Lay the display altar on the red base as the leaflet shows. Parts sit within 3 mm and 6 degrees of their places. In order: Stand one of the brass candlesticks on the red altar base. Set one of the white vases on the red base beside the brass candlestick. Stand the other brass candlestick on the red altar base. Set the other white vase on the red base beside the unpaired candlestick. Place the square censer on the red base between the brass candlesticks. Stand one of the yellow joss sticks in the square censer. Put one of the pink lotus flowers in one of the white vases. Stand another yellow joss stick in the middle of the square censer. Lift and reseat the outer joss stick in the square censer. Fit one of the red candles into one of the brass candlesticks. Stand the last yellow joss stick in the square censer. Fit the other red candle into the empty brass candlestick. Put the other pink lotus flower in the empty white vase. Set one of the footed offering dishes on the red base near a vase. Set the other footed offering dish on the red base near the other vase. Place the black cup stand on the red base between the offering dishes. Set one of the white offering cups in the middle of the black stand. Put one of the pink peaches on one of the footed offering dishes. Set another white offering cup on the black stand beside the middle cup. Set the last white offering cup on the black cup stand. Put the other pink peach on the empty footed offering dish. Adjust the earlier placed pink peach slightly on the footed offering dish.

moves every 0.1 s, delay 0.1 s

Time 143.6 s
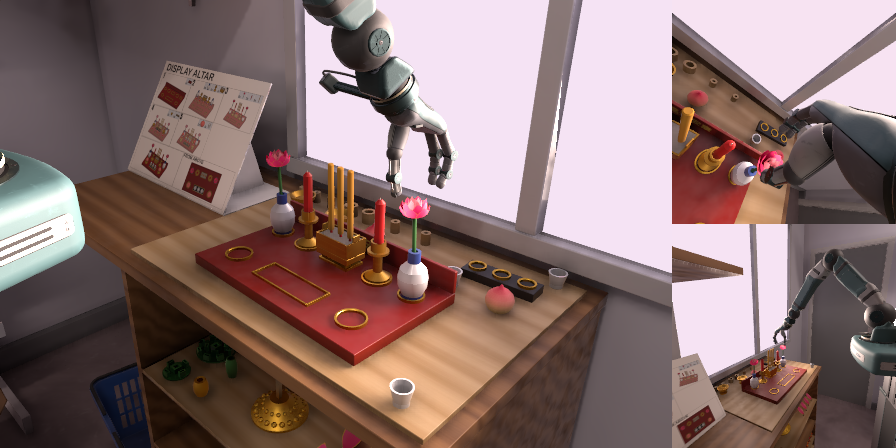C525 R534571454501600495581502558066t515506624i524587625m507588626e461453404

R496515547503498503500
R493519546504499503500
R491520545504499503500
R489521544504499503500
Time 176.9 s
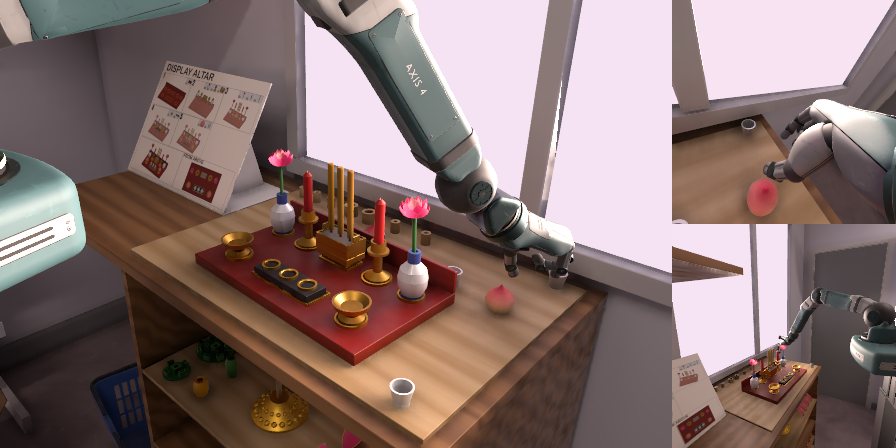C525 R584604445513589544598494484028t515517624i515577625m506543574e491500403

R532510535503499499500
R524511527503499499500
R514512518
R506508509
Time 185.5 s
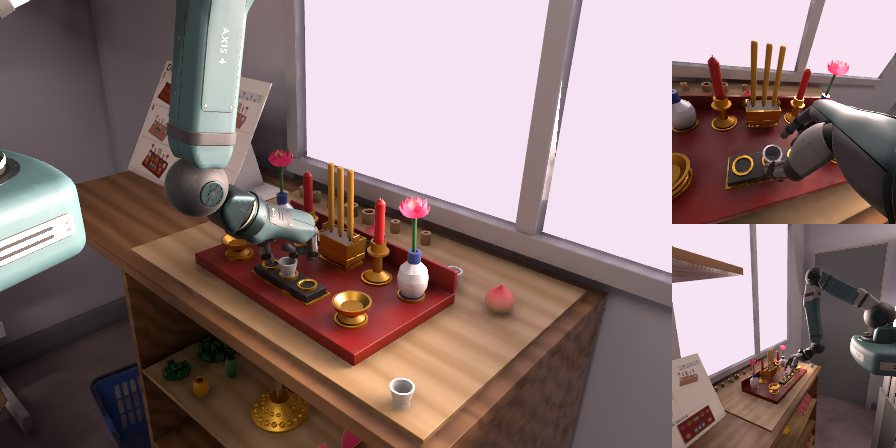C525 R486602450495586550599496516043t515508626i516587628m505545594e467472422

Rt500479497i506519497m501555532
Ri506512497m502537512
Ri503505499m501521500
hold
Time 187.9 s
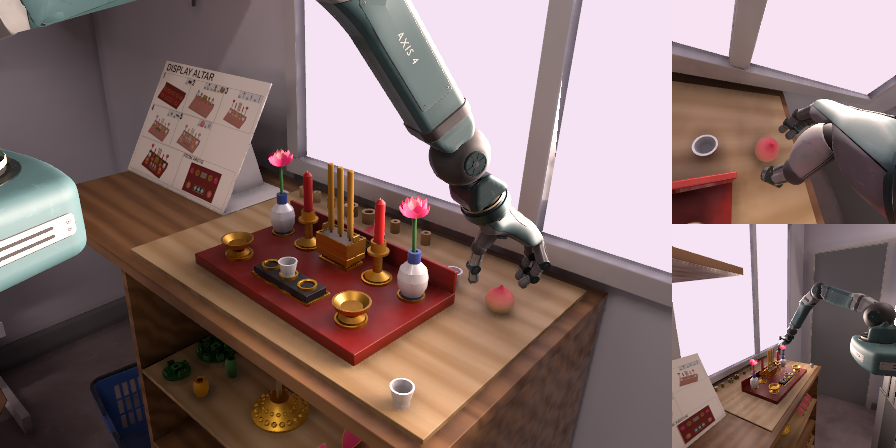C525 R567605441491598517599507512060t515509624i523585626m506584625e487488403

hold
hold
R501506502500500500500
R503512503t500504500i500496500m500496500
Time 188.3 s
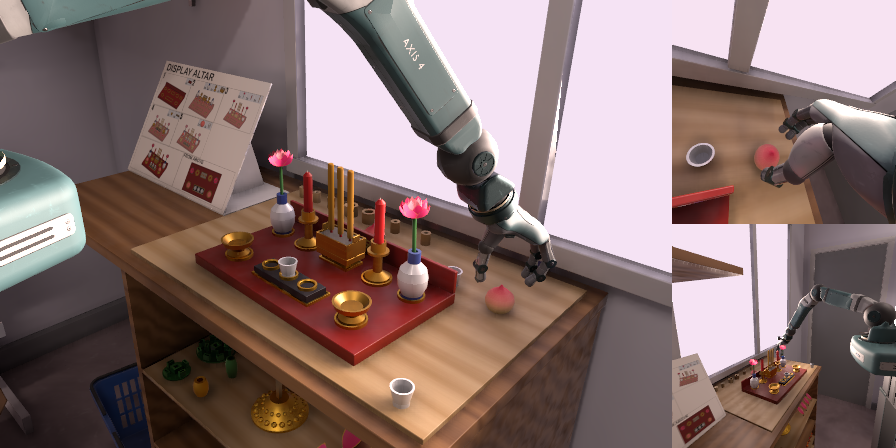C525 R568606442491598517599507512060t515509624i523585626m506584625e488490403

R503516503
R501518502t500504500i500496500
R500516501t500503500i500499500m500498500
R500511500t500499500m500499500
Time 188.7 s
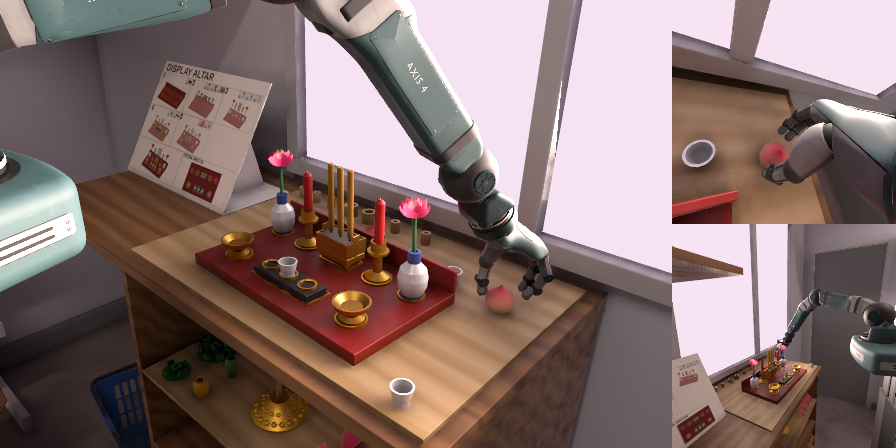C525 R569614443491598517599507512052t515514624i523581626m506580625e490497404

R500506500t500503500i500498500m500498500
Rt500501500i500499500m501500500
Rt500501500
Rt500504500i501495500m500495500
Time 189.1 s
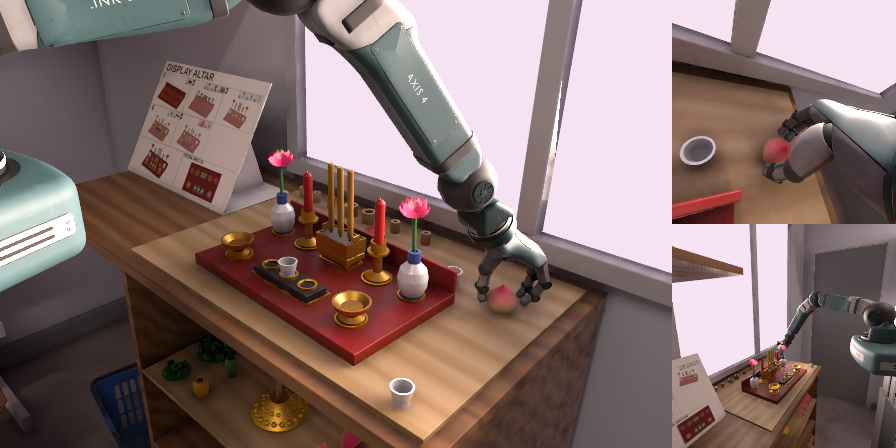C525 R569615443491598517599507512050t515515624i523580626m507579625e490498404

hold
Rt500504500i500494500m500495500
Rt500504500i500494500m500495500
Rt499500500i500494500m500499500
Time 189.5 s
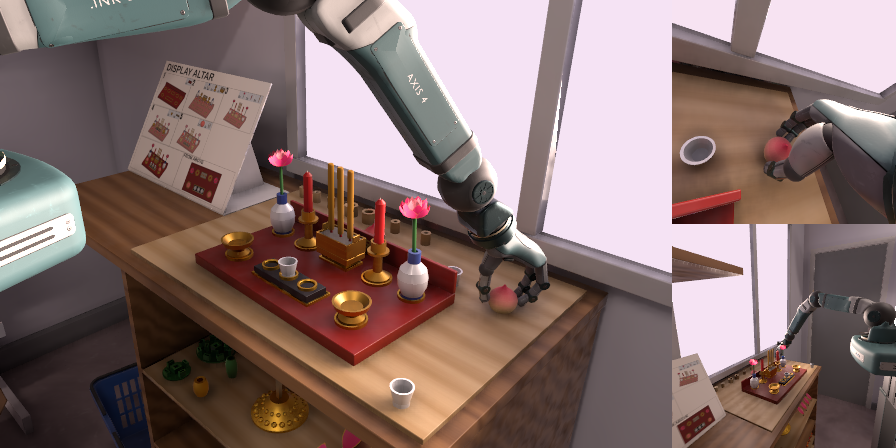C525 R569615443491598517599507512040t515518625i524573626m506574626e490498404

Rt500499500i500494500
Rt500504499i499498499m500498499
Rt501510499i499498499m500496499
R500499500t501508499i500499499m500497499
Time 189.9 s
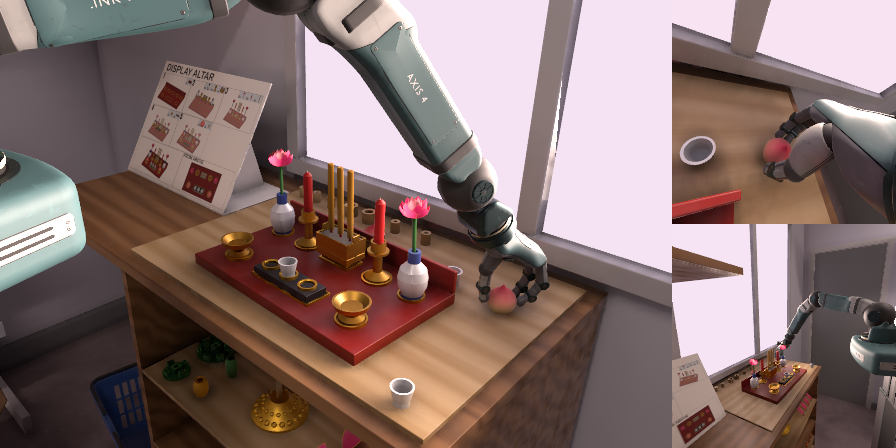C525 R569615443491598517599507512039t515518624i524571625m506573625e490498404

R500493500t501507499
R500487500i500497499m500497499
R500485500
R500487500t500507499m500496499
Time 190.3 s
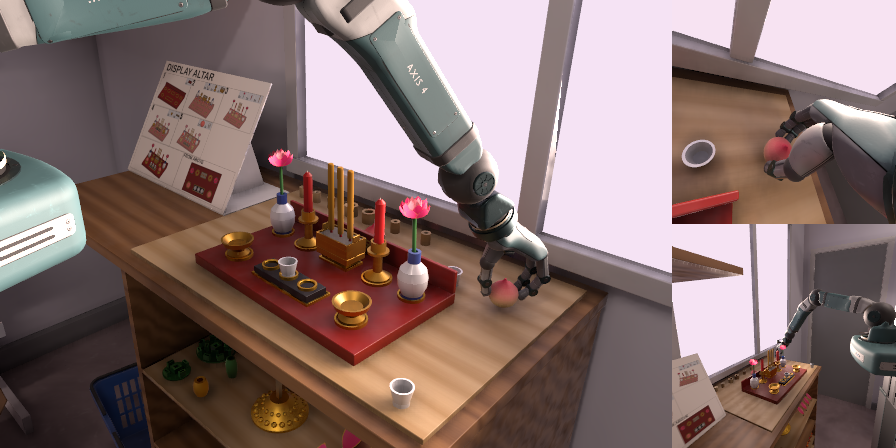C525 R569611443491598517599507512038t515519624i524571625m506573625e489494404

R500492500
hold
Rt501508499
hold
R499499499i499496500
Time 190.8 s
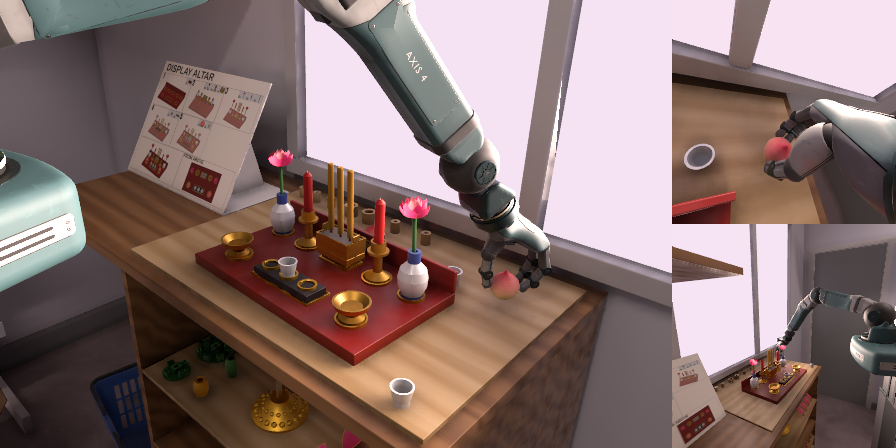C525 R569609442491598517599507512038t515519624i524571625m507573625e489493404

R493495494
R485491487t500509499
R474488479500501500500
R464488474500502500500m500496499
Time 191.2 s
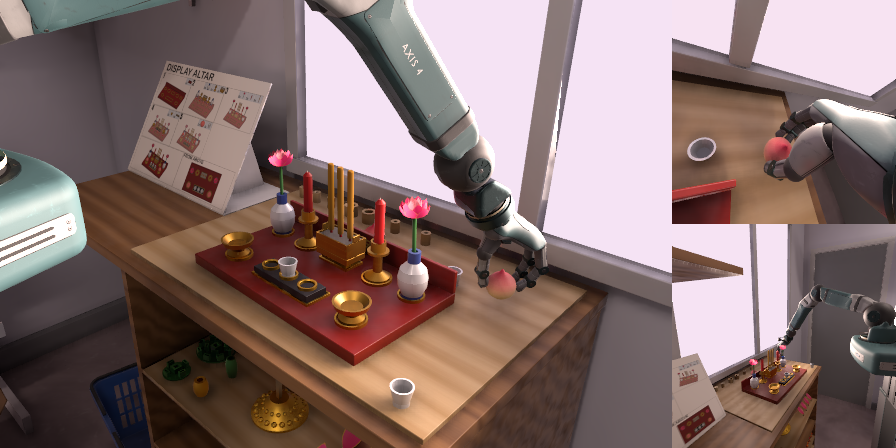C525 R565606438491598516599507512038t515519624i524571626m506573625e486484401

R458489474500502500500m500495499
R455490477
R452490482
R450491487500499501500
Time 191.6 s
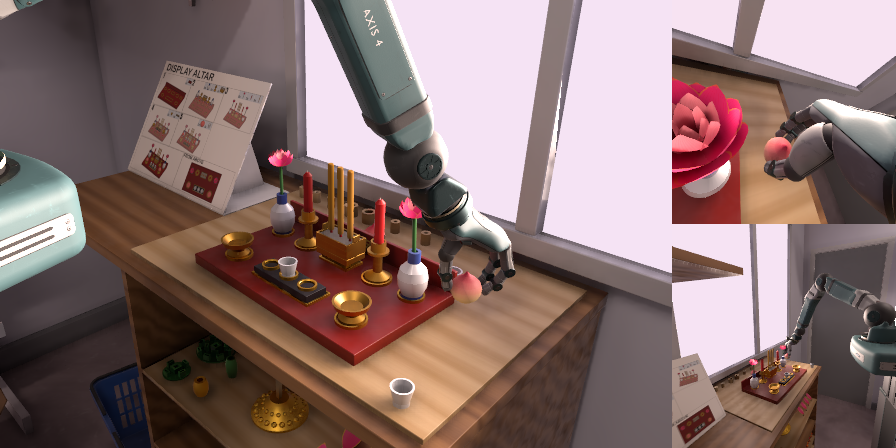C525 R546601428493598517599506510038t515519625i524571626m507572625e480470398

R449493492500498501500
R448494497500496501500
R449497502499495501500
R452501506500494501500
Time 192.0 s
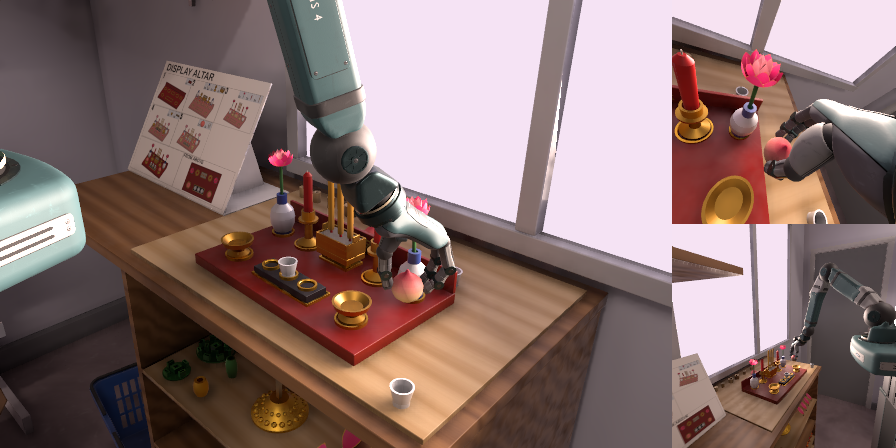C525 R523598425492598516599506514038t515519625i524571626m507572625e473461398

R464508507500495501500
R478514507500497501500
R489513504500498501500
R497509502
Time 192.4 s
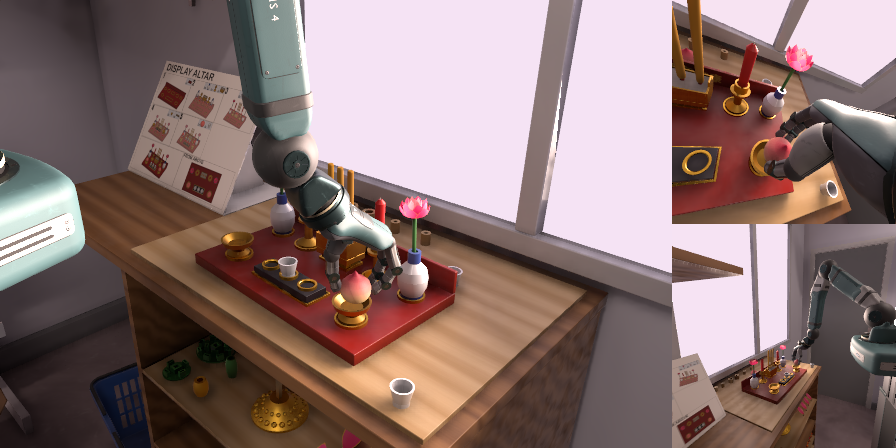C525 R510602427490598516598507520038t515519625i524571626m507572625e472463402

R499506501
R500503501
hold
R500501500
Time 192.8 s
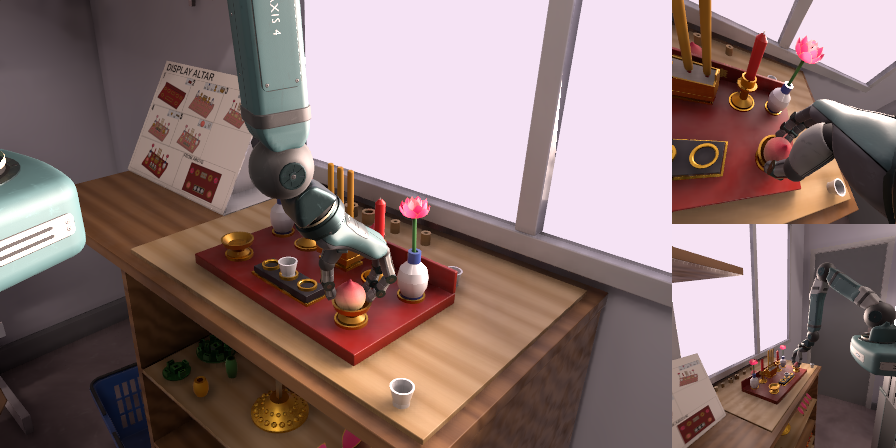C525 R509604427490598515598507520038t515519625i524571626m507572625e473464403

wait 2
Rt501507499i500497499m500497499
Rt500502500i500499500m500499500
Rt500499500i500501500m500501500
Rt500497500i500503500m500503500
Rt500495500i500505500m500505500
Rt500492500i500510500m500509500
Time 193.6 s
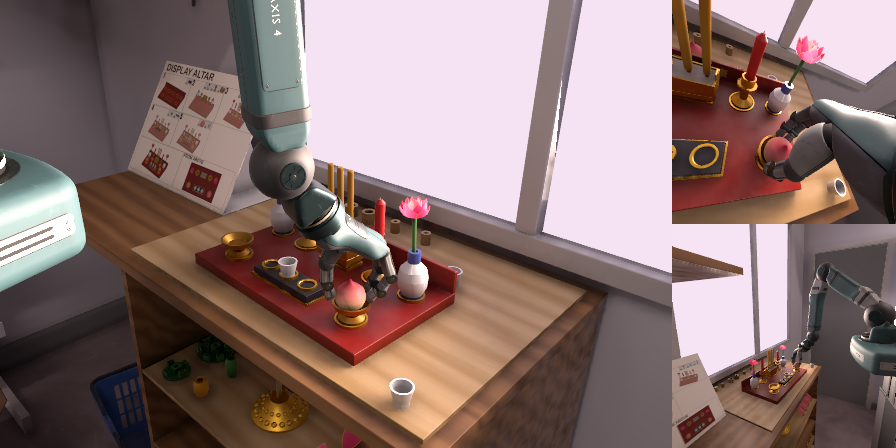C525 R509604427490598515598507520044t515516625i524574626m507575625e473465403

Rt500496500i500507500m500510500
Rm500508500
R501499499t500503500i500499500m500502501
R502492494500501499500t500507500i500497500m500496500
